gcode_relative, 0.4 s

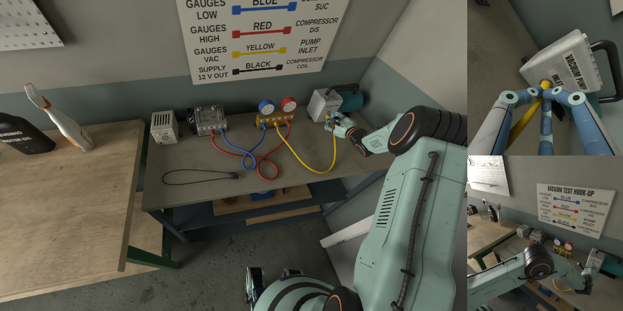R 719 -225 58, 92 17 -36, 33 -82 46, 4, tips 0 -12 147, 4 2 142, -10 8 147. Base. Camera 42 214 668, 58 3 -82, 6 -100 0

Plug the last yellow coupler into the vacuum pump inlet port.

G91 G1 X1.7 Y0.7 Z-0.2 A0.0 B0.0 C0.0 S0.0
